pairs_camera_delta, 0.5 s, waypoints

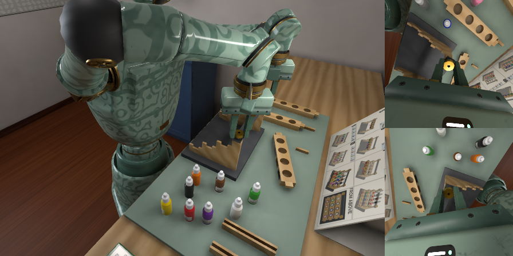R 121 12 566, -3 78 63, -100 -2 -2, 23. L 236 -101 708, -2 79 61, 98 12 -14, 23. Base. Camera 1347, 2 -78 -63

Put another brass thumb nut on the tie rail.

R: position x=+0 y=-1 z=+0 rotation rx=+0.6 ry=-34.9 rz=-27.4 grip=+13 | L: position x=+0 y=+0 z=+0 rotation rx=+0.6 ry=-34.0 rz=-27.4 grip=+15 | base forward=+0 left=+0 turn_left=+0.0
